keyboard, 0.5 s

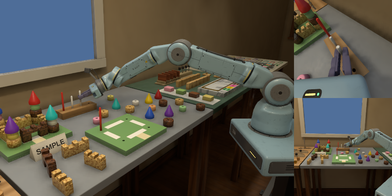R -303 365 1069, -86 41 -31, -33 2 94, 6. Camera 439, 0 33 95, 100 -1 0

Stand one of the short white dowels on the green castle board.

> d56 r30 s32 q10 x6
